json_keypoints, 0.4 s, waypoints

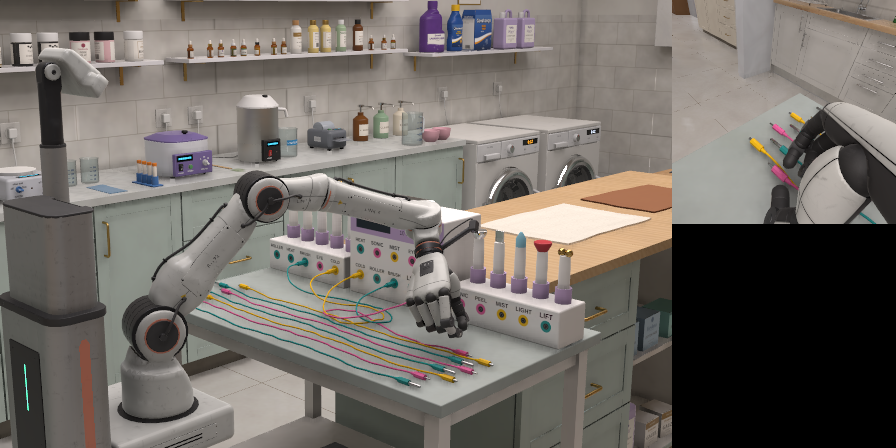R 600 -393 39, 17 -39 -90, -91 -41 0, 13, tips 24 42 155, 25 91 156, 9 62 105, -14 57 94, -30 55 85. Base. Camera -1011 -1597 746, 69 69 -22, 70 -71 0
{"arm": {"points": [578.9, -346.5, 147.7, 615.0, -386.3, 39.1, 584.8, -400.0, 39.1], "thumb": [24.3, 42.2, 154.6], "index": [24.6, 91.4, 156.4], "middle": [9.3, 62.1, 105.0], "ring": [-14.2, 57.2, 93.9], "little": [-30.2, 55.4, 84.6]}, "base": [0.0, 0.0, 0.000]}

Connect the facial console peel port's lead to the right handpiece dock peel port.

{"arm": {"points": [579.0, -347.9, 145.1, 615.3, -387.5, 36.5, 584.6, -401.4, 36.5], "thumb": [24.4, 42.2, 154.6], "index": [23.8, 91.7, 156.7], "middle": [9.2, 62.2, 105.3], "ring": [-14.2, 57.2, 93.1], "little": [-29.9, 55.4, 84.3]}}
